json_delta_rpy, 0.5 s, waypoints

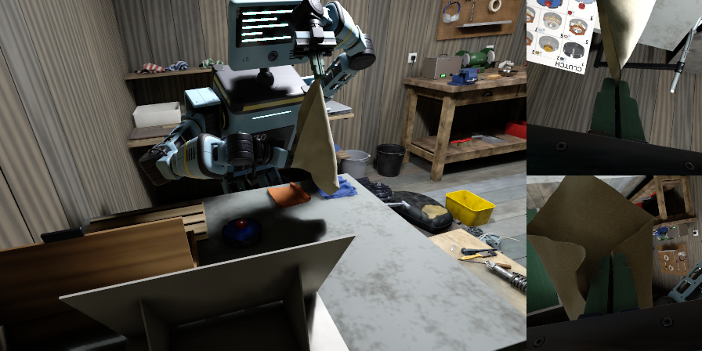R 526 -103 213, -15 91 -38, -99 -17 -2, 2. L 545 -42 449, 64 -26 -73, 30 95 -7, 2. Base. Camera 1261 -553 558, -83 38 -42, 44 89 -7

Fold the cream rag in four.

{"right": {"position": {"x": -5.2, "y": -12.3, "z": 12.7}, "rotation": {"roll": -8.4, "pitch": -3.4, "yaw": -3.5}, "grip": 0.00}, "left": {"position": {"x": -0.3, "y": 19.3, "z": -13.3}, "rotation": {"roll": -5.1, "pitch": 5.7, "yaw": 11.6}, "grip": 0.00}}
